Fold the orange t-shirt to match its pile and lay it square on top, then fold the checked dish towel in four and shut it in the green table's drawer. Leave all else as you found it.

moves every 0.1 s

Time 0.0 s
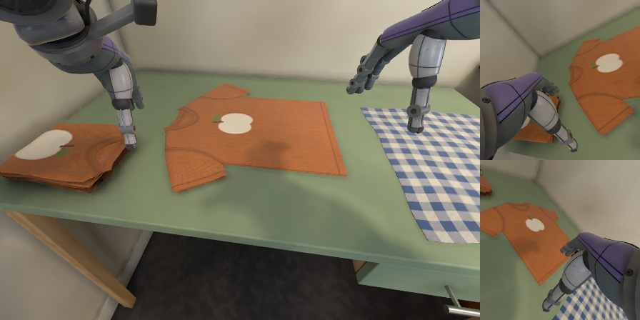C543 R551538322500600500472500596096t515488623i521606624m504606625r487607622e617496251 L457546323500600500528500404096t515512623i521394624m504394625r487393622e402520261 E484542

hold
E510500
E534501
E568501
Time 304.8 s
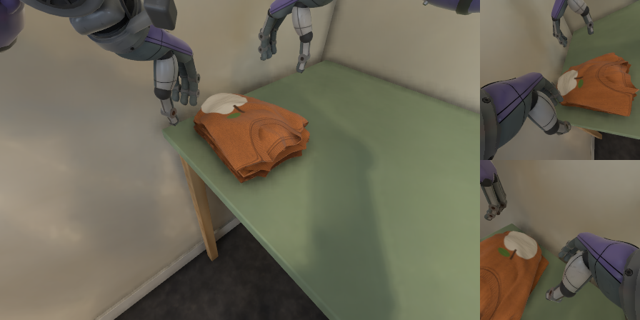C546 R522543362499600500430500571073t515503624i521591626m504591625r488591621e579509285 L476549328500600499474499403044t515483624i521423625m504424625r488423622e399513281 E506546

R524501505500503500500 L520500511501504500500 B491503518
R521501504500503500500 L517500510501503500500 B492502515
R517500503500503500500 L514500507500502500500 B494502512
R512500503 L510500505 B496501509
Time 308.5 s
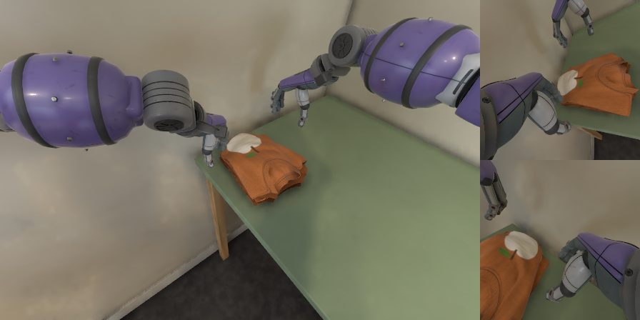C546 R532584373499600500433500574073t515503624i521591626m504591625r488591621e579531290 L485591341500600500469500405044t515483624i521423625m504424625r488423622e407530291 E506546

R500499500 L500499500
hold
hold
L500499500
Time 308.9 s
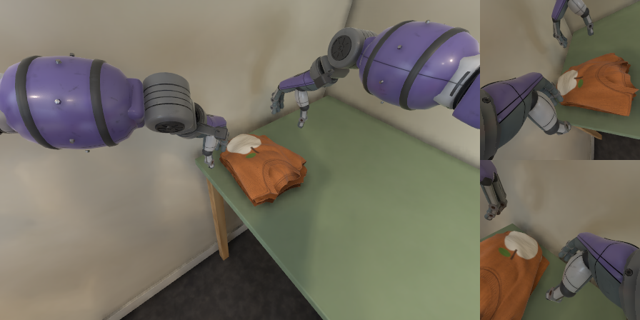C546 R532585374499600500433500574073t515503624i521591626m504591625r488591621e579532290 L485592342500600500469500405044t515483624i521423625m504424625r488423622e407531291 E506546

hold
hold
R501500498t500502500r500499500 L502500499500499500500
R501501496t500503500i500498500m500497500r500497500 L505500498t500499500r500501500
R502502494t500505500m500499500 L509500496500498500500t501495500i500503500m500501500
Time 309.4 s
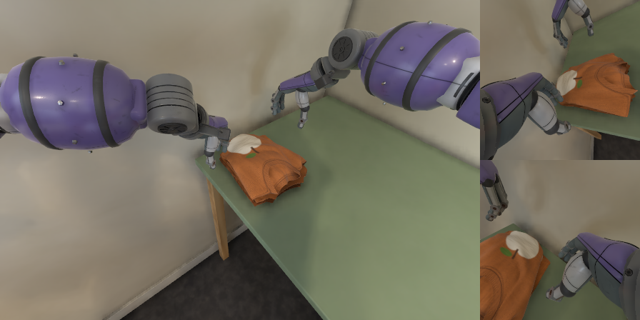C546 R532586373499600500433500574069t515505624i521590626m504589625r488589621e580532289 L486592341500600500470500404044t515482624i521423625m504424625r488424622e408531292 E506546

R503502493t500512500i500494500m500496500r500496500 L511500495500496500500t500498500i500502500m500502500r500502500
R504503492t500503500i500496500 L512501494500495500500t500496500i500502500r500502500
R504505490t500506500i500496500m500497500r500496500 L514502494500495500500t501490498i500506499m501504499r500503500
R503506490t501515499i500491500m500494500r500497500 L514503494500495500500t500499500i500501500m501500500
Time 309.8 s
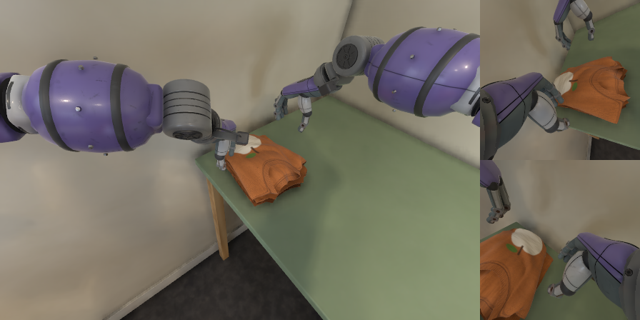C546 R533587369499600500433499574057t515513624i521585626m504586625r488585621e584532287 L492592339500600500477500403031t516474624i521429625m504427625r488426622e412532295 E506546

R503506490t500502500i500496500m500495500r500496500 L514504494500495500500t500495499i500503500m500502500r500502500
R503506490500500499500t500499500i500499500m500499500r500496500 L513504494500495500500t499503501i500500501
R503507491t499495500i500498500m500498500r500498500 L512504495501495500500t500498500i500502500m500501500r500502500e515500507
R502507491t500501500i500498500m500499500r500497500 L513504495500495500500t501492499i500505499m500502500
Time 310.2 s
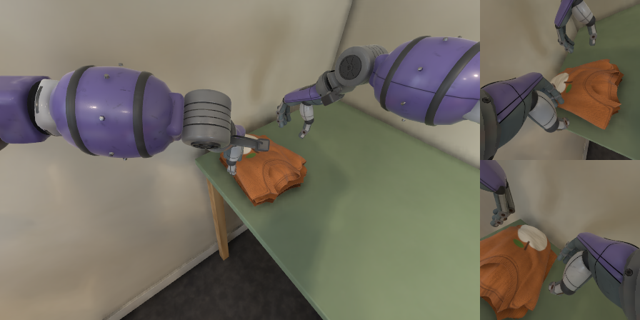C546 R535590365500600500433500574050t515516624i521580626m504582625r488581621e588532285 L497594336500600500484500401030t515474624i521430625m504428625r488429622e418533298 E506546

R502508491t500509499i500495499m500497499r500495500 L513505495500495501500t500501500i500501500m500499500r500502500
R502508491t500502500i500497500m500495500 L512505496500495501500t500498500i500503500m500501500
R502508491t500502500i500495500m500495500r500495500 L512505496500495500500t499504501i500499500m500502500r500501500
R502509491m500496500 L512505496500495500500t500499500i500501500m500501500r500501500
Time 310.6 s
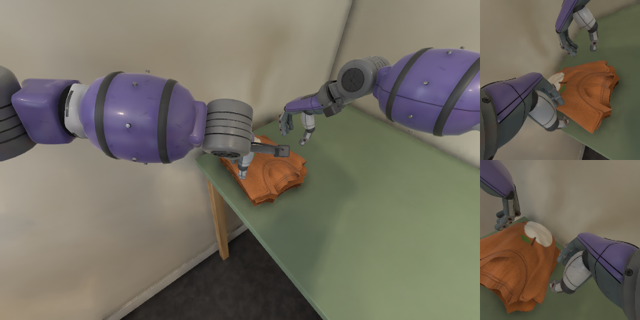C546 R536594361500600500433500574040t515520624i521574625m504576625r488575622e591533283 L502596335500600500491500400027t515473624i521432625m504430625r488430622e425535300 E506546

R502510491t500502500i500498500m500499500r500495500 L512506496500495500500t500502500i500499500m500502500r500501500
R501511491t501513498i500493499m500497499e506500495 L512507497500495500500m500502500
R501511491t500503500i500495500m500495500r500496500 L511508497500495500500
R500511493t499501500 L510508497500495500500
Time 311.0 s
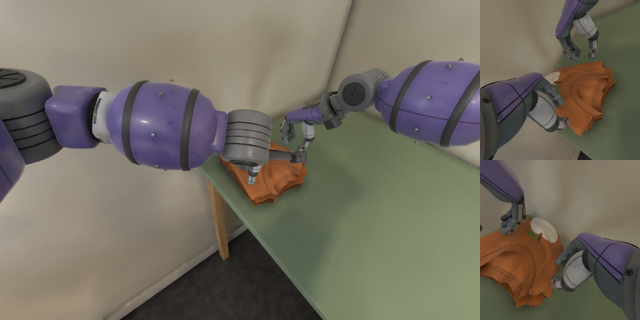C546 R536598358500600500433500574028t516527623i521569625m504572625r488570622e594534281 L507600333500600500499500400028t515474624i521432625m504432625r488431622e431537302 E506546

R501512493t499498501m500496500r500497500 L509508498500495500500t500501500i500499500m500499500r500501500
R501509495m500501500 L507506499500496500500t500496500i500502500m500501500
R501506496t501509499i500494499m500498500 L505504499t500500501i500501500
Rt500501500i500499500m500500501 L502502499500499500500t500496499i500502500
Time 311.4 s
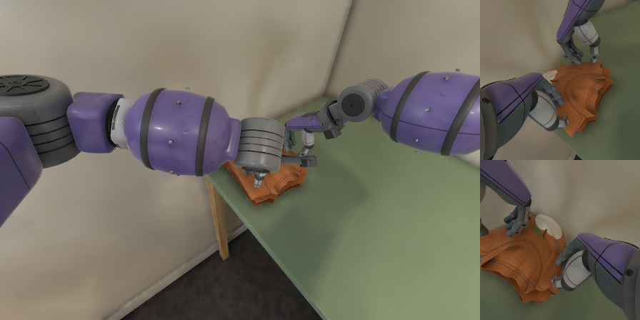C546 R536602356500600500433500574026t515527624i521567625m504571625r488568621e595536280 L509602333500600500503500400026t515473624i521433625m504432625r488432622e436540303 E506546

Rt500507498i500495499m500497499 Lt500501500i500499500
Rt499496501i500503501m500498500
Li500499500
R500500500t500495501
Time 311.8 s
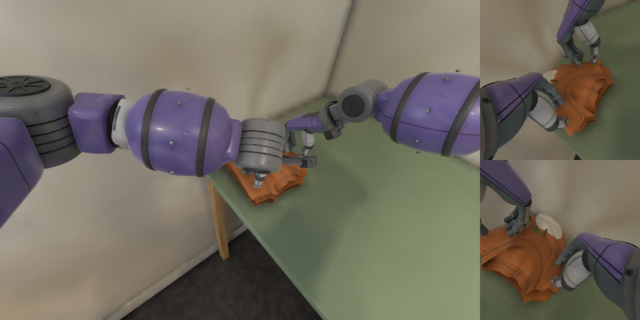C546 R536602356500600500433500574025t515527624i521568626m504568625r488568621e595536280 L510602333500600500504500400026t515473624i521432625m504432625r488432622e436540303 E506546

R500502500 L500501500t500501500
R500504500 L501504500
R501507501 L501507500
R501509501 L501509501
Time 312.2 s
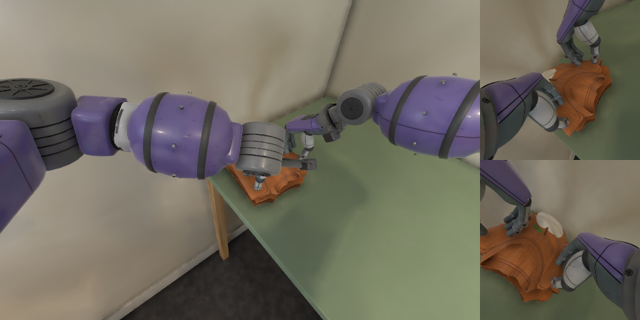C546 R537603356500600500433500574027t515526624i521568626m504568625r488568621e595537280 L510603333500600500504500400027t515474624i521432625m504432625r488432622e436541303 E506546

R501510501 L501510501
R501509501 L501510500
R501507501 L500508500e501501500
R501506500 L500506500501500500500
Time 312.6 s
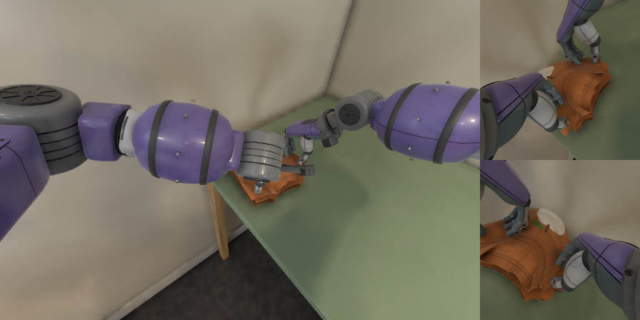C546 R537607356500600500433500574027t515526624i521568626m504568625r488568621e594539281 L510608333500600500504500400027t515474624i521432625m504433625r488432622e437543303 E506546

R501504500 Li500501500
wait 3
Ri501500499
hold
hold
R500503500 L500503500i500500501
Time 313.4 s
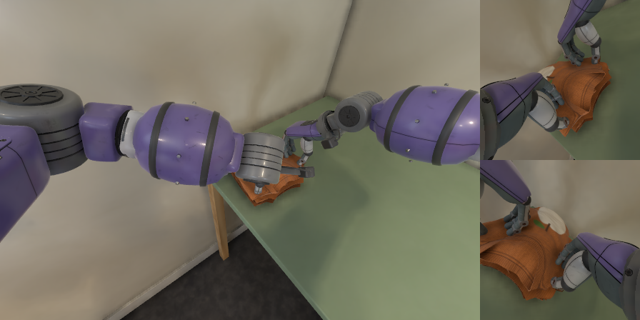C546 R537608356500600500433500574027t515526624i522568625m504568625r488568621e594539281 L510608333500600501504501400027t515474624i521432625m504433625r488432622e437543303 E506546

R500505500 L500505500
R500507500 L500505500
R500507500 L500505499499500500500m500499501
R500506500i499500501
R501505500t500501500i499501501r500498500 L500504500
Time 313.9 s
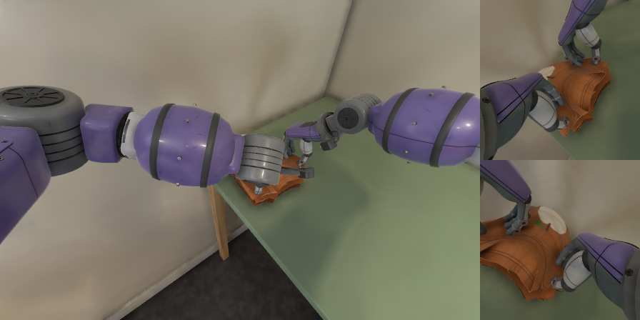C546 R537609357500600501433500574027t515525624i522568625m504567625r488568621e594540281 L510608334500600502504502400027t515474624i521433626m504433625r488432622e437543303 E506546

R501504500t500506499i499499500m500499500r500496500 L500503500
Rt501510498i500497499m500498500r500496500
Rt501508498 Li500499500m500499500
Rt500504500i500499500r500498500
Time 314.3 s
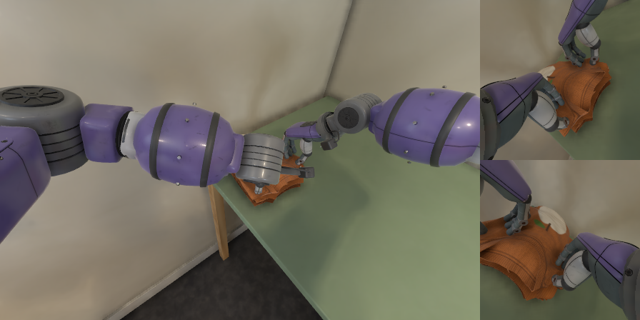C546 R537609357500600500433500574019t515531623i521566625m504566625r488564621e594540281 L510608334500600501504501400027t515474624i521433626m504433625r488432622e437543303 E506546

R500503500t500500501
Rt500499500i500501500
Rt500499500m500499500r500498500 Li500499500
Lm500499501
Rt500499501
Rt500498501i500501501
hold
Lm500501500r500503500
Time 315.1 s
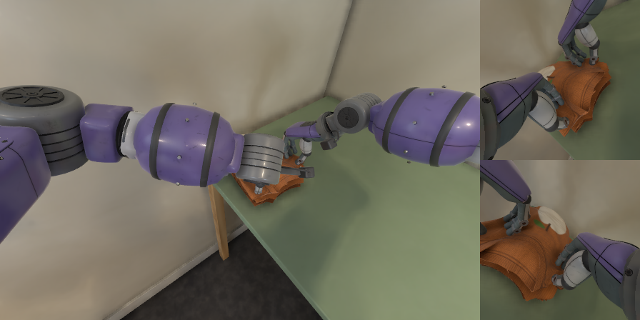C546 R537609357500600500433500574020t515531624i521566625m504566625r488561621e594540281 L510608333500600501504501400027t515474624i521432625m504432626r488432622e437543303 E506546

Rr500502500 Lt501493499i500504499m500503499r500506500
R501504499t500497500i500501500m500500501r500504500 Lt501486496i500508498m500505498
Rr500505500 Lt501484496i500509498m500505498
Rt500499500r500501500 Lt501484495i500510498m500505499r500502500
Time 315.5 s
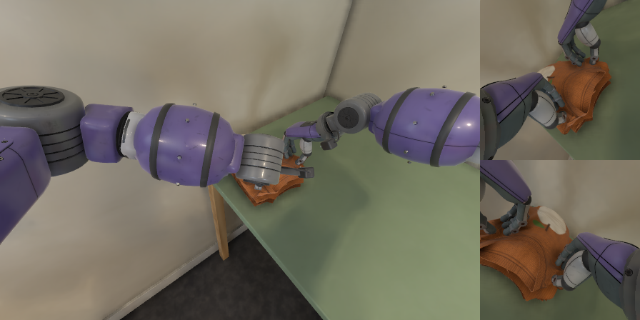C546 R537609357500600500433500574021t515530624i521566625m504566625r488565621e594540281 L510608333500600501504501400006t516460621i521439624m504438624r488438622e437543303 E506546

Rt500504500i500498500m500499500r500496500 Li500508498m500504499r500502500
Rt501511498i500495499m500497499 Lt500495499m500503500r500503500
Rt501515496i500492498m500496498 L500502500t500503502i500501500r500503500
Rt501511497 L500503500t499506503i500499501m500500501r500503500
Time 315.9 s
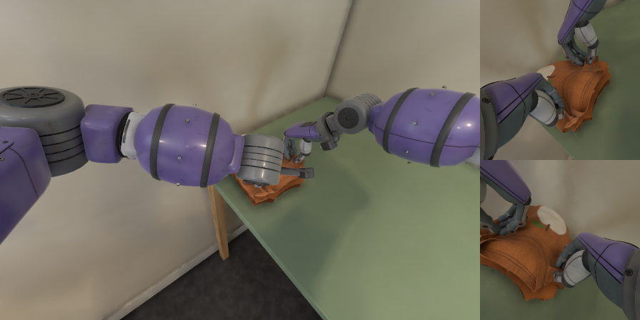C546 R537609357500600500433500574006t516541621i521561624m504563624r488561621e594540281 L510609333500600501504501400000t516456620i521443623m504441624r488441622e437543303 E506546

Rt500503500i500497500m500498500r500499500 Lt499507503r500503500
Rt499496502i500500501 Lt499507502i500498501m500500501
Rt499495502m500500501r500498500 Lt500505502i500497502r500502500
R501504500m500499500r500497500 Lt500504502
Rt500497501 Lt500503501
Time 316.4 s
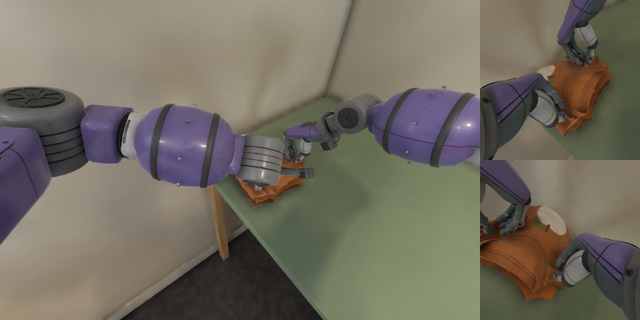C546 R537609357500600501433499574008t516538623i521560625m504562624r488558622e594540281 L510609333500600501504501400007t515464624i521443624m504441625r488444622e437543303 E506546

Rm500499500
R501505499t499496501i500501501m500500501r500502500 Lt500503500i500496501m500499500r500498500
Rt499494501i500502501m500501501r500504500 Lt500504501i500495501m500497501r500495500
R501504499t499493502i500503501r500505500 Lt500504501i500494501m500496501r500493500
Rt499495501i500501500m500499500r500502500 Lt500502501i501496502m500498501r500496500
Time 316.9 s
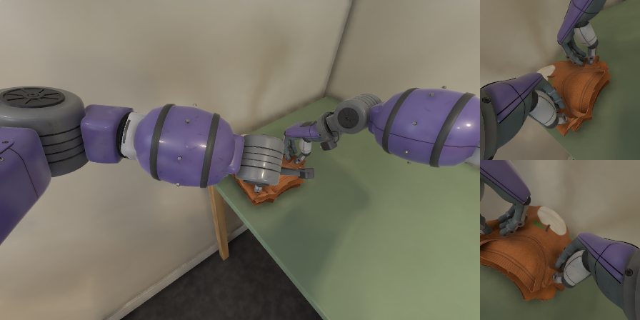C546 R537609357500600501433499574012t515534624i521561625m504562625r488562621e594540281 L510609333500600501504501400011t515467624i521442624m504439625r488438622e437543303 E506546

Li501496502
Rt500499501i500499501m500497501r500498500 Lt500499500i500498501m500501500r500502500
Rt500505499i500498500m500499500r500495500 Lt501494499i500499500r500506500
Rt501513496i500494498m500497499 Lt501487496i500503499m500503499
Rt502518494i500491497m500495498r500496500 L500502500t501486496i500504499m500503499
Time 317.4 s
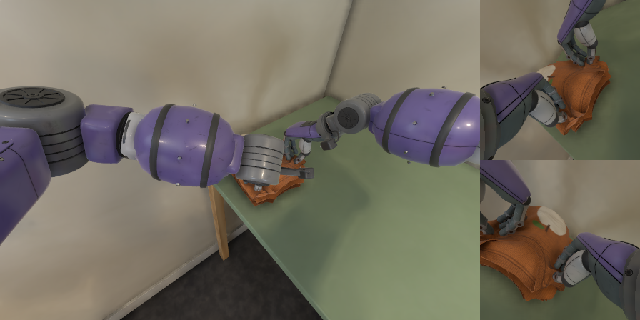C546 R537609357500600501433499574006t515539623i521558625m504560625r488558622e594540281 L510609333500600501504501400004t515461623i521443624m504441624r488443622e437543303 E506546

Rt502516494i499490496m500495498 L500502500t501486495i500506498m500504499r500502500
Rt502514494i499490496 Lt501488495i500507497m500504498
Rt502520491i499486495m500494498r500499500 L500503500t502485493i499511496m500505498r500502500
Rt503522489i499485494m500493497
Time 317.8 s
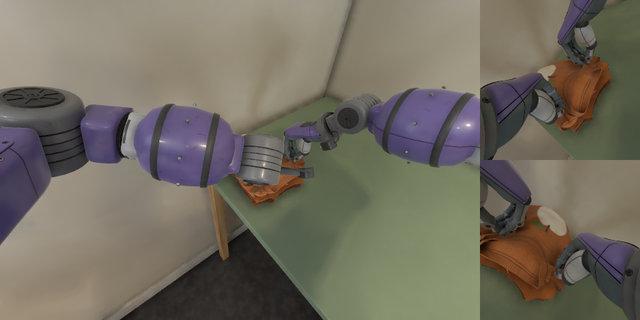C546 R537609357500600501433499574000t516544622i521558625m504558624r488555622e594540281 L510609334500600501504501400000t515451620i521444624m504445623r488445622e437543303 E506546

Rt503524488i499483493m500493497 Lt503483491i499514494m500505498
Rt503525487i499482493m501492497r500499500 Lt504481490i499515494m501506498r500502500
hold
Ri499481492r500498500 Li499516494
R501505500 Lt504481489i500517493m500506497
Rt504526486m500492496 Lm500507497r500501500
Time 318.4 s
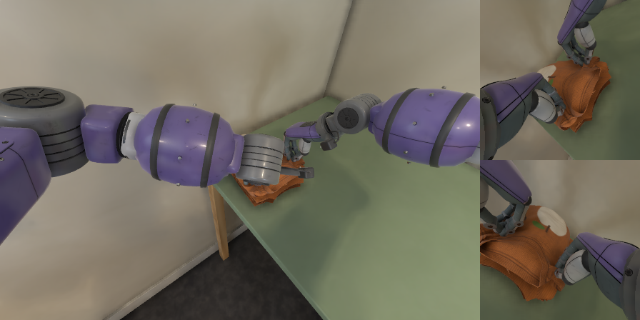C546 R537609357500600501433499574000t514544622i518558625m505557624r488553622e594540281 L510609334500600501504501400000t515450620i522445624m504446624r488447622e437543303 E506546

hold
R502504500 Lt504482490i496515493r500501500
hold
R500501501500500500500 L500500501500500500500t500510505i498500501m500499502r500504500
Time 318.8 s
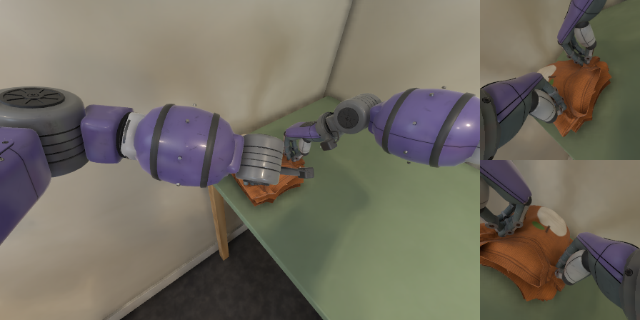C546 R537609357500600500433499574000t514544622i518558625m504557624r488553622e594540281 L510609334500600501504501400000t514448619i522446624m504448623r488448622e437543303 E506546

Lt501508505i499501501m500501502r500505500
Lt501506505i500503501m500502502
Li500505500m500504501
Lt501501502i500506499m500505500
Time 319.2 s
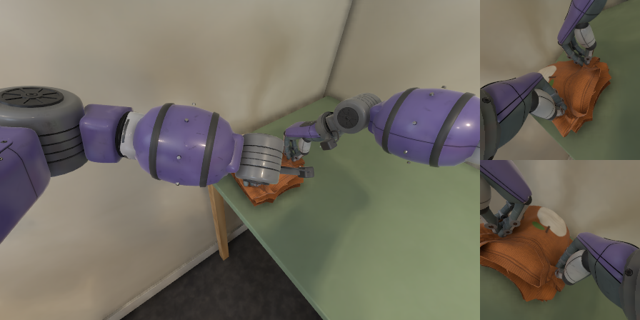C546 R537609357500600501433499574000t514544622i517558625m504557624r488553622e594540281 L510608334500600501504501400000t514452623i522446626m504449626r488453622e437543303 E506546

Lt501500500m500502498
Rt505524488i502481493 Lt503488495i498512496m501506497
Rt504517492i503486495m500495498 Lt504474488i497520491m501511494
Rt503514495i502488496m500496499 Lt505469484i496524489m501513494
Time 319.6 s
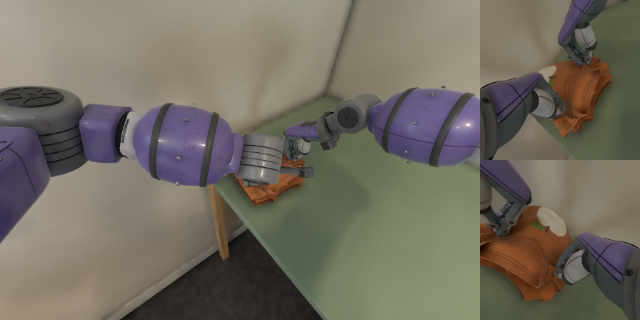C546 R537609357500600501433499574000t515543622i519558625m504557624r488553622e594540281 L510608334500600501504501400000t513451623i522448626m503451626r488453622e437543303 E506546

Rt502510496i501490497m500497499r500501500
Rt500501499i500496498m501500500r499504500 L500502500t506471484m502513493
Rt500493502i501501500m500502501r500506500 Lt505470483
Rt499492502m500503501r500505500
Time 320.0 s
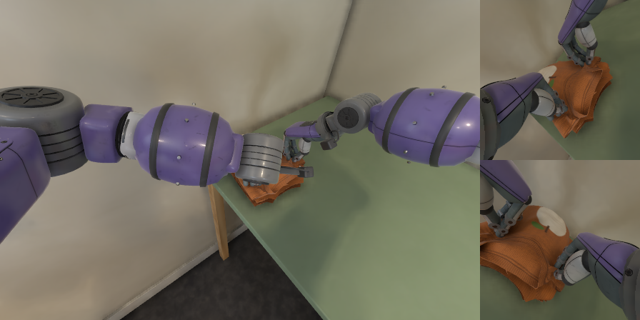C546 R537609357500600501433499574002t515540623i521558625m504557625r488558621e594540281 L510608334500600501504501400000t514450623i523450626m505451626r488453622e437543303 E506546

Rt499491502i500502501r500503500
Rt500492501i500503500m500503500r500502500 Lt505470484
Rt500491501i500505500m500505501r500503500
Rt500492501i500505500m500505501
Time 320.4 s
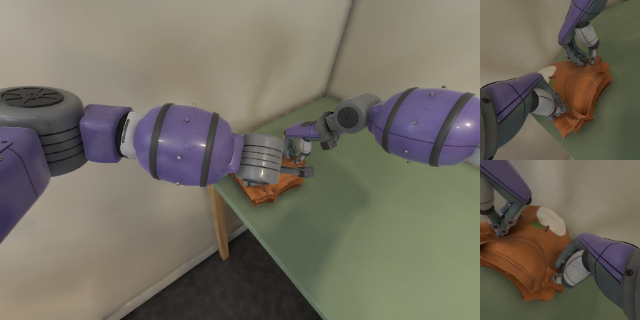C546 R537609357500600501433499574013t515532624i521561625m504561625r488561621e594540281 L510608334500600501504501400000t514450623i523450626m505451626r488453622e437543303 E506546

Ri500504501m500504501
Rt500493501i500505501m500505501r500502500
Rt500493500i500505500m500506500r500503500
Ri500505500
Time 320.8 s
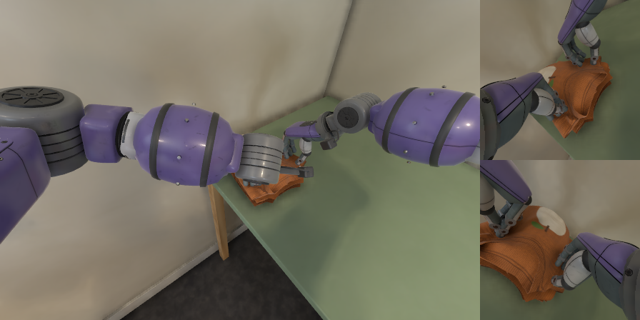C546 R537609357500600501433499574021t515529624i521564625m504564625r488563621e594540281 L510608334500600501504501400000t514449623i523450626m505451626r488453622e437543303 E506546

Rt500492500i500507500m500507501r500504500
Rt500492500i500507500m500507501r500504500
Rt500492500i500507500m500507501r500504500
Rt500492500i500508500m500508500r500504500
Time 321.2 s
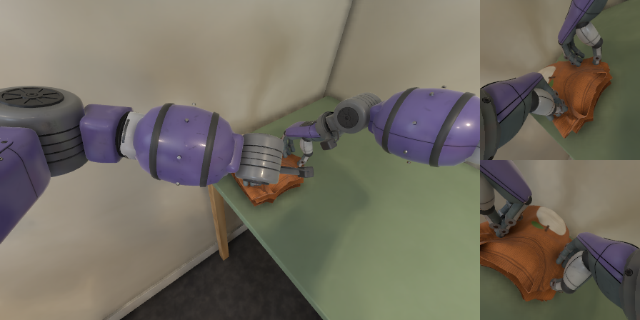C546 R537609357500600501433499574035t515521624i521571625m504571625r488569622e594540281 L510608334500600501504501400000t514449623i523450626m505451626r488453622e437543303 E506546

Rt500493500m500507500r500504500
Ri500506500r500502500
R500502500t500508499i500498500m500497500r500497500
R500502500t501522496i500490499m500492499
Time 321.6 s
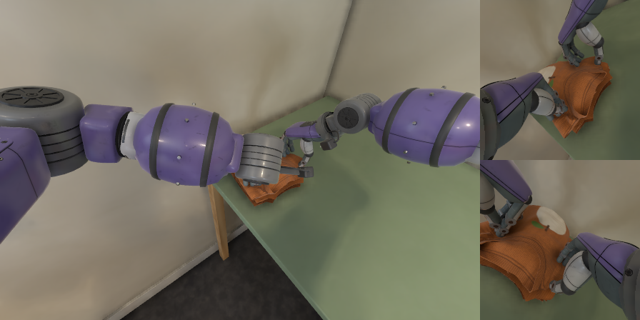C546 R537609357500600501433499574041t515519624i521574625m504575625r488571622e594540281 L510608334500600501504501400000t514449623i523450626m505451626r488453622e437543303 E506546

Rt503532492i500483497m500489498
Rt503526492i499485497m500491498
Rt501511497i500492498m500494499r500497500
Rt499499501i500497500m500497500r500495500
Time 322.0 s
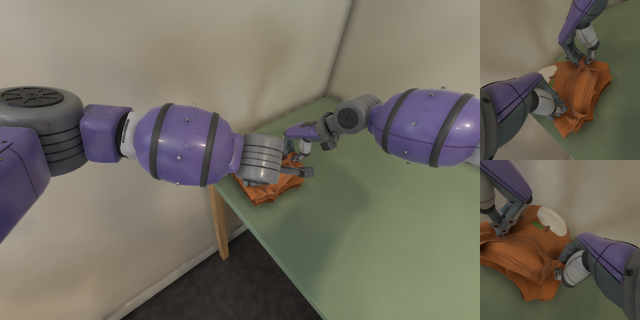C546 R537609357500600501433499574005t517544619i521563623m504565623r488567622e594540281 L510608334500600501504501400000t514449623i523450626m505451626r488453622e437543303 E506546

Rt499495503i500499501m500498501r500495500
Rt499493503i500500501r500496500
Rt499494503i500501501r500497500
Rt499495502r500497500
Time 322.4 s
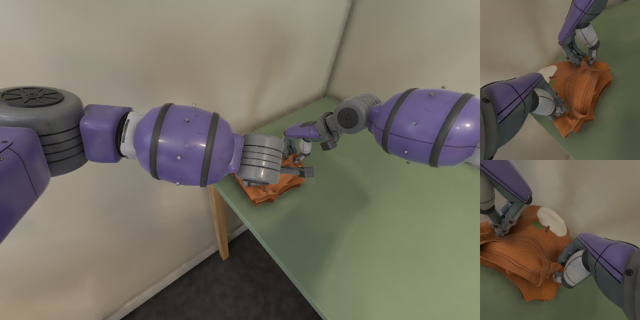C546 R537609357500600501433499574011t516536623i521562624m504564624r488561622e594540281 L510608334500600501504501400000t514449623i523450626m505451626r488453622e437543303 E506546

Rt499496501
hold
Ri500502501r500499500
Rt500498501m500499501
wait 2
Rr500499500
R500501500 L500501499t505471484i496521490m500512493
R500497500 L500497499t504483492i497512495m500506496r500496500
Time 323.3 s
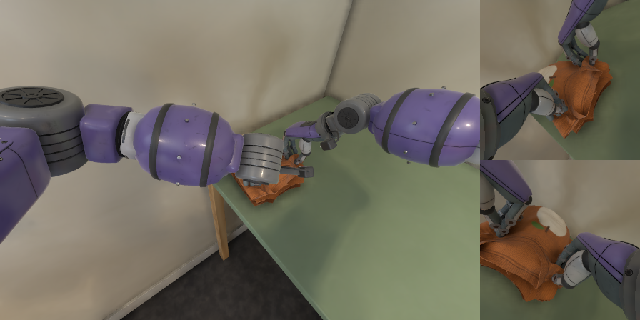C546 R537609357500600501433499574015t515532624i521562625m504564625r488558622e594540281 L510608334500600501504501400000t514450623i523450626m505450626r488453622e437543303 E506546

R500492500t500499500 L500492500t502497498i498505498m499503498r500497500
R501486500t500496500i500503500m500502499r500505500 L500487500t501511501i500494501m499494500r500491500
R500482500t500492500i500506500m500506500r500510500 L499483500t501508501i499501499m500499499r500498500
R499482501t500491500i500507500m500508500r500512500 L497484500t501512502i499496500m500493500r500494500
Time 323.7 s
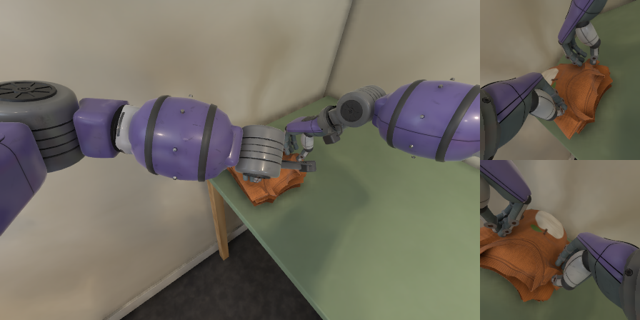C546 R537604357500600501433499574023t515528624i521566625m504566625r488563621e595538280 L510603333500600501504501400000t514452622i522446626m504448625r488446622e436541303 E506546

R496485503i500506500r500510500 L494486501500501500500t501510502i499499499m500496500r500498500
R492487508i500503500m500503500r500505500 L489488503500503500500t501514502i500493499m500492500r500493500
R488488512 L484489506499505500500t500504501i500498500m500498500r500498500e480488496
R484490515 L480491508499506500500t500506500i500494500m500494500r500494500
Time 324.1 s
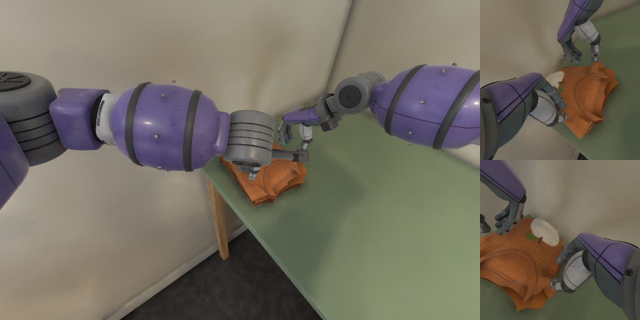C546 R534598359500600500433500574034t515522624i521572625m504572625r488572622e592536282 L506598334500600501500501400008t515465625i522441625m504442625r488441622e431538302 E506546

R482490518 L478491510499507500500t500503500i499497500m500497500r500497500
R480493519499500500500 L477493511499507501500t500504500i500496500m500496500r500496500
R480495519 L477495511500508501500i500498500
R481498517 L479497511500507500500t500503500i500498500m500498500r500498500
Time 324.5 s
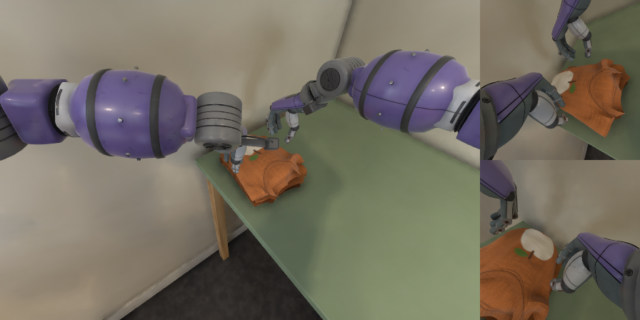C546 R526595367500600499433500574034t515522624i521572625m504572625r488572622e582536288 L496596339499600500490500401016t515468625i521437626m504437625r488437622e420535299 E506546

R482499515 L482497510500507500500i500498500m500498500r500498500
R483500514 L484498510500506500500
R482501514 L484499510500506500500t500502500r500498500e484496492
R482502514 L484499510500506500500i500499500m500499500e487495493
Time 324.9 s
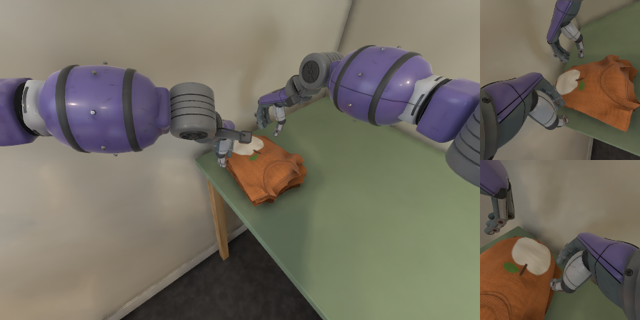C546 R519595373500600499433500574034t515522624i521572625m504572625r488572622e572537292 L489595343499600500480500402020t515471625i521436626m504436625r488435622e413534295 E506546

R482503514i500499500m500499500 L486499509500507500500
R484504513 L488499509500506500500
R485505510 L489499508500505499500
R489504508 L491499507500504499500
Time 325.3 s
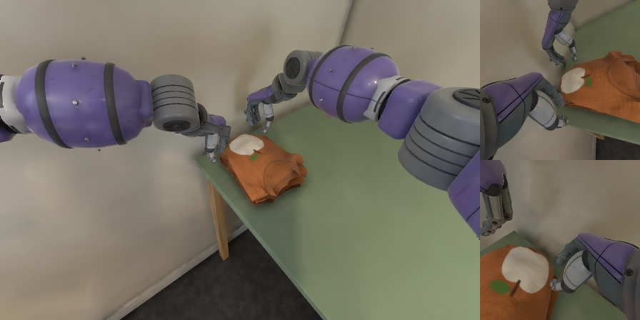C546 R512597378500600499433500574034t515522624i521571625m504571625r488572622e560539295 L484594346500600500472500404022t515472624i521435626m504435626r487434622e409532292 E506546

R492503506 L494500504500503500500
hold
hold
hold
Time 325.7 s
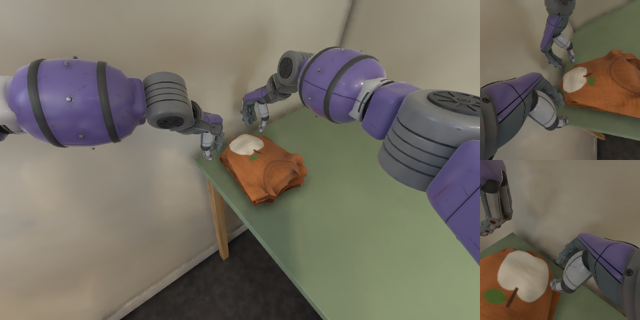C546 R510597379500600499433500574034t515522624i521571625m504571625r488572622e555540295 L482594347500600500469500405022t515472624i521435626m504435626r487434622e408532292 E506546

hold
R500499500
L500499500
R500499500e503498501 Le500501501
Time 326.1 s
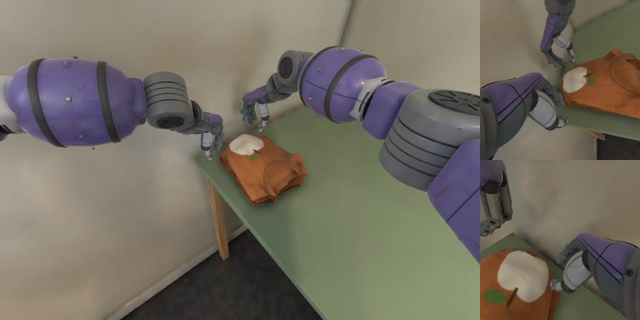C546 R510597379500600500433500574034t515522624i521571625m504571625r488572622e555540295 L482594347500600500469500405022t515472624i521435626m504435626r487434622e408532292 E506546

Re505500502 Le499503501
R500499500e507503502 L500500500e498506501
Re508504502 Le498507501
Re508505503 Le498509501
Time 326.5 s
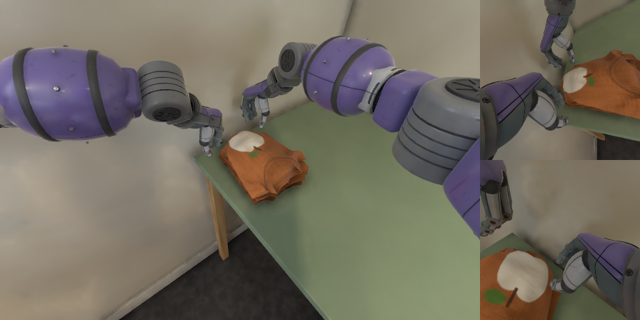C546 R510592378500600500433500574034t515522624i521571625m504571625r488572622e558536295 L482589346500600500469500405022t515472624i521435626m504435626r487434622e407529291 E506546

Re508507503 Le498511501
Re508508503 Le498511501
Re507509503 Le498512501
Re506509502 Le498512501
